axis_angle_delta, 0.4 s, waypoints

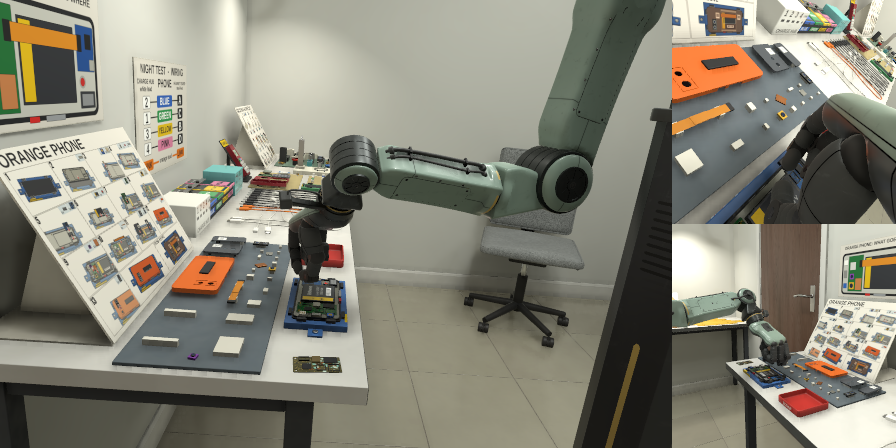R 323 396 44, 1 3 -100, 99 -16 1, 4, tips 23 40 128, 24 73 130, 8 52 89, -13 48 80. Base. Camera -387 771 376, 82 -50 -27, -50 -86 8

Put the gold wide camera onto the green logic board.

position: 5.2 0.1 0.3; rotation: -0.02 0.01 1.00 25.0; gripper: 0.4; thumb: 0.0 0.0 0.0; index: 0.0 0.0 0.0; middle: 0.0 0.0 0.0; ring: 0.0 0.0 0.0
base: 0.0 0.0 0.0
